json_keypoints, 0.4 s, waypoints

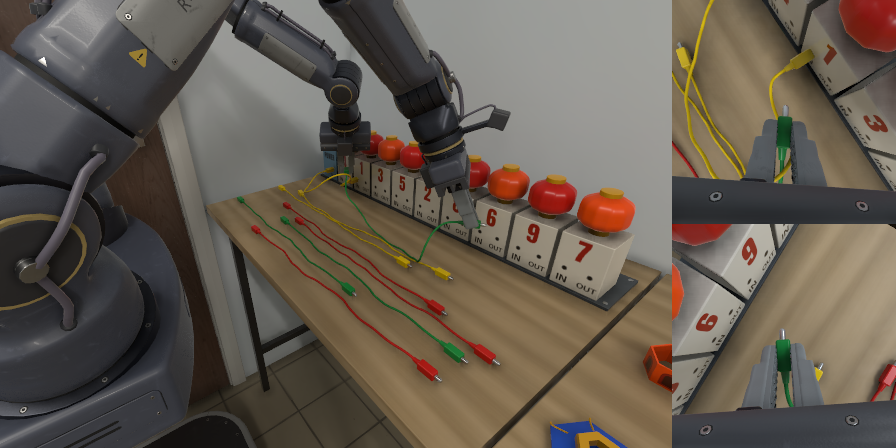R 618 -203 106, 26 -32 -91, -81 -58 -2, 11. L 623 157 106, 25 35 -90, 79 -61 -2, 11. Base. Camera 143 -515 379, 49 74 -46, 82 -57 -5
{"right": {"points": [587.0, -164.1, 215.3, 630.2, -193.8, 106.3, 605.2, -211.7, 105.6]}, "left": {"points": [592.6, 114.5, 214.1, 634.7, 147.5, 105.6, 610.4, 166.4, 106.3]}, "base": [0.0, 0.0, 0.000]}

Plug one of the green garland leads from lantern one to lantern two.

{"right": {"points": [582.4, -96.4, 215.2, 630.5, -114.4, 106.3, 618.7, -130.5, 105.6]}, "left": {"points": [587.4, 132.7, 214.0, 633.9, 157.0, 105.6, 622.6, 173.4, 106.3]}, "base": [0.4, 0.4, 0.001]}
